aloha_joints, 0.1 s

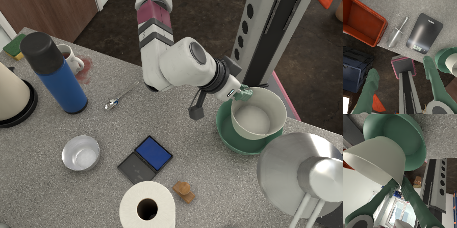R joints -3 65 84 -71 90 -116, 325 -341 135, 1 69 -73, -96 -20 -21, 1. L joints 88 -6 35 -164 115 -149, 524 -62 272, 0 0 -100, 0 -100 0, 100. Torso joints 748. Camera 606 -575 649, -46 10 -88, 24 97 -1
[1.531, -0.098, 0.602, -2.855, 2.001, -2.607, 1.00, -0.060, 1.136, 1.462, -1.242, 1.562, -2.022, 0.01, 0.748]

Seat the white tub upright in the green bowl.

[1.531, -0.098, 0.600, -2.854, 2.000, -2.607, 1.00, -0.066, 1.057, 1.408, -1.310, 1.550, -2.097, 0.00, 0.748]
